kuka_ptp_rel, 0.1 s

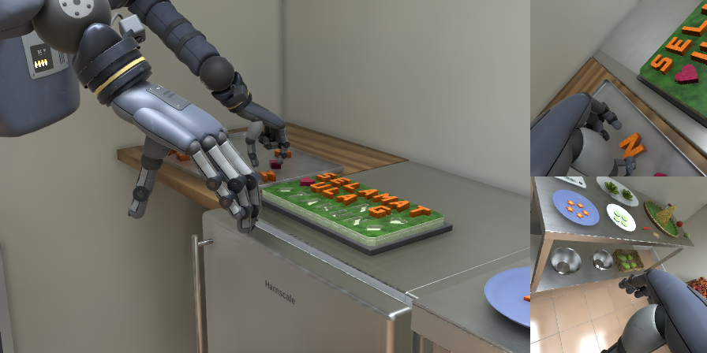R joints -5 104 2 122 76 -49 43, 472 -386 252, 0 0 -100, 100 0 0, 96, tips 15 -12 123, 21 106 124, 4 106 125, -13 107 122, -28 104 102. L joints 77 99 -115 123 23 -47 90, 364 485 50, 0 0 -100, -85 -53 0, 26, tips 15 -18 125, 15 -75 126, 6 -44 74, -10 -41 66, -21 -39 60. Torso joints 770. Base. Camera 696 -1068 510, -20 93 -30, 98 21 -2

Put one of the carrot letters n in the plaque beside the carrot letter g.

R: PTP_REL {A1 0.40, A2 -0.09, A3 -0.25, A4 0.11, A5 -0.01, A6 -0.14, A7 -0.02}
L: PTP_REL {A1 0.24, A2 0.14, A3 -0.20, A4 0.08, A5 -0.01, A6 0.01, A7 -0.08}
L: GRIP(26.1)
